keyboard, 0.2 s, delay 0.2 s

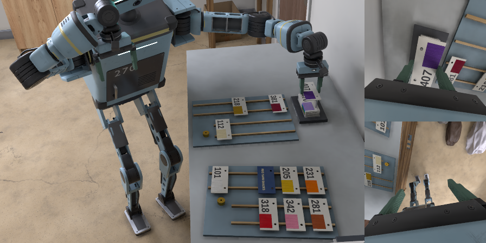R -279 725 1285, 0 100 0, -87 0 -49, 110. L 422 989 1482, 0 100 0, -100 0 -1, 55. Base. Camera 1088, -5 59 80, 100 9 0

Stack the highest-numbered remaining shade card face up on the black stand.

L> f9 x8
